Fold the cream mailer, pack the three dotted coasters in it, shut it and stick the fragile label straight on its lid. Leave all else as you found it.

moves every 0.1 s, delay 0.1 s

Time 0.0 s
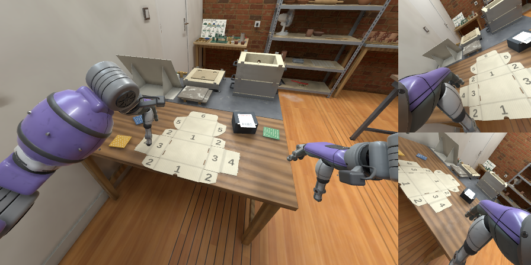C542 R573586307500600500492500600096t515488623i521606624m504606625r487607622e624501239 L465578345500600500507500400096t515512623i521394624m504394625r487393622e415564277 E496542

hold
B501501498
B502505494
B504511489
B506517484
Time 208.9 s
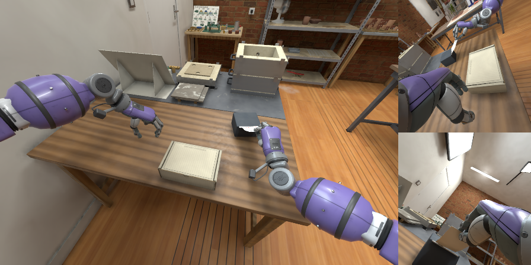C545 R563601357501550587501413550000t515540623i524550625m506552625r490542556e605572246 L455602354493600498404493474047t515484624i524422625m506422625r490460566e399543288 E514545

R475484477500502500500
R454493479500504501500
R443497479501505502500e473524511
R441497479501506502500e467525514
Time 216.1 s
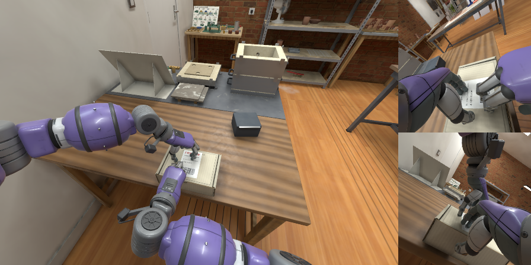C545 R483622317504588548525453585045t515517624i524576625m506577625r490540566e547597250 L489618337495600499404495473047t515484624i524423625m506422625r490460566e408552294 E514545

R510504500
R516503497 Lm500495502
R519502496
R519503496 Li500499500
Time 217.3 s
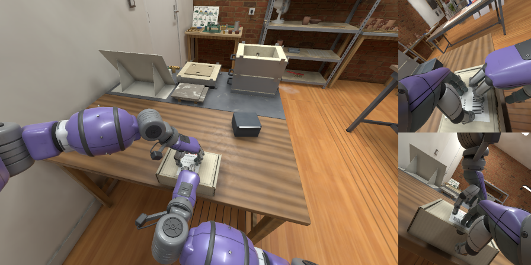C545 R493622315504587549525452584046t515517624i524576625m507579626r490540566e557598246 L495618333494600499404494473046t515484624i524422625m507425625r490460566e411553295 E514545

Rm499494499 L491504517
L481504513m500493502
Rm499494499 L476505510m499494501
L475506505
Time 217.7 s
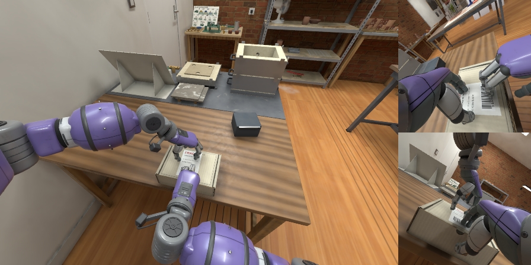C545 R493622315504587549525452584045t515517624i524576625m506578625r490540566e557598246 L490617338495600499404495473050t515484624i524422625m508417626r490460566e409552294 E514545

L475506500m498501501
Rm499493499 L479506492m498505501
L485505483m498507501e486493490
L490506482m499512500
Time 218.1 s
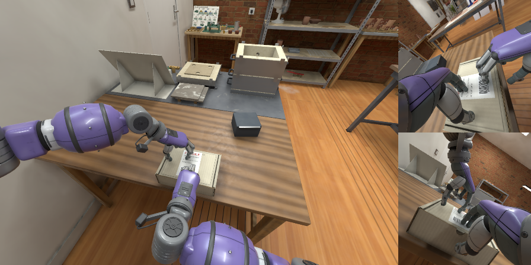C545 R493622315504587549525452584045t515517624i524576625m506577625r490540566e557598246 L483617336495600500404495473051t515484624i524422625m505415626r490460566e403550290 E514545

L495505489m500510499
Lm501508499
L498504499
Lm501503500
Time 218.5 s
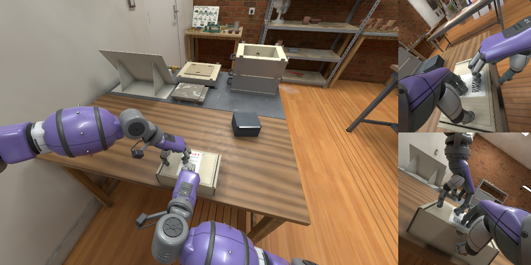C545 R493622315504587549525452584045t515517624i524576625m506577625r490540566e557598246 L482618333494600499404494473046t515484624i524422625m506425625r490460566e402550289 E514545

R504493497498500500500t500494500i500506500m500499500e505498503 L492494501t500506500i500494500m501494500
R509473492498499500500t500489500i500512500m500507501e511496505 L482477502t500511500i500487500m501486500
R520459491498497499500t500484500i500516500m500518501e522493505 L472467504t500516500i500483500m500481500
R535463492497495498500t500482500i500517500m500522500e536491502 L461473503t500518500i500484500m500480500
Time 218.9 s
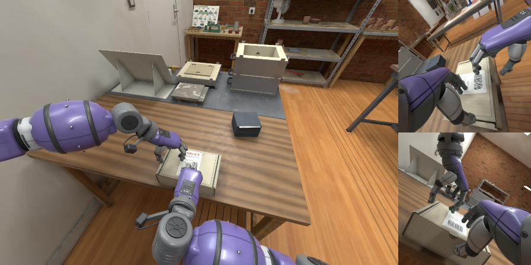C545 R498612312504588547523454586064t515507625i524588626m506584626r490540566e562597248 L475610333493600499404493473068t515494624i524409626m507413625r490460566e397545286 E514545

R545469494497493497500t500482499i499513500m500521499e547487499 L455479504t500518499i500488500m500481500
R548472495497493497500t500487498i499509499m501515499e550483497 L453482504
R548472496496493497500i500507499e549479496 L454482504i500494499
R549471496496493497500m500503500e550475493 L452481504
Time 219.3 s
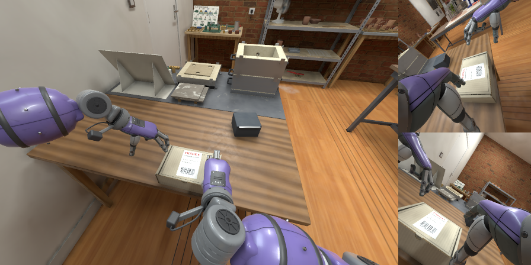C545 R518599309503591542512458590096t515489623i523603625m506605625r490540566e583590247 L455601335493600499404493473096t515512623i524396625m507394625r490460566e389538276 E514545

R537478496498495497500e538479493 L464485503
R517490498 L484493502
hold
hold
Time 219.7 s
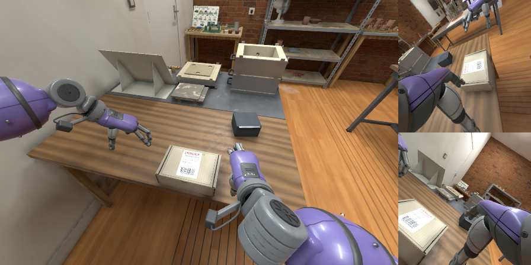C545 R528593308503591541506459591096t515488623i524606624m506606625r490540566e594584245 L445597336493600498404493473096t515512623i524396625m507394625r490460566e386535272 E514545

L500501500
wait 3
L500501499
hold
hold
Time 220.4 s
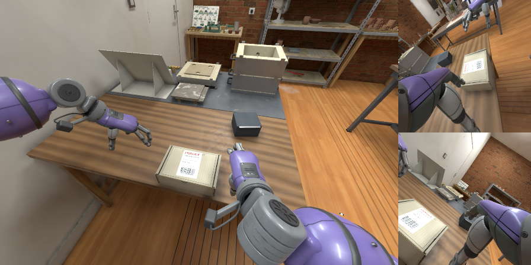C545 R528593308503591541507459591096t515488623i524606624m506606625r490540566e593584245 L445597336493600498404493473096t515512623i524396625m507394625r490460566e386535272 E514545

hold
hold
hold
hold
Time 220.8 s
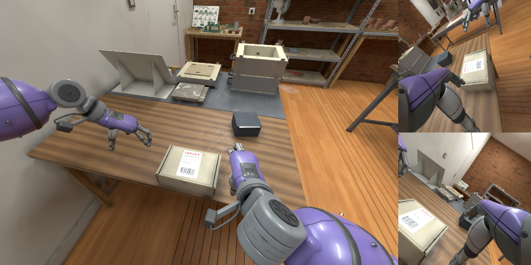C545 R528594308503591541507459591096t515488623i524606624m506606625r490540566e593584245 L445597336493600498404493473096t515512623i524396625m507394625r490460566e386535272 E514545

hold
hold
hold
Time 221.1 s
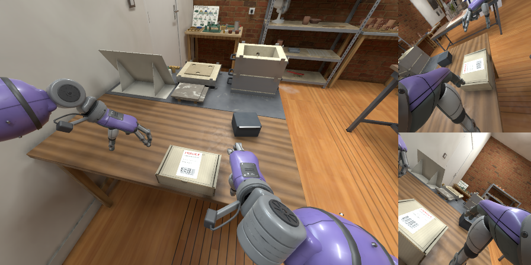C545 R528594308503591541507459591096t515488623i524606624m506606625r490540566e593584245 L445597336493600498404493473096t515512623i524396625m507394625r490460566e386535272 E514545

hold
hold
hold
hold
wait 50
done
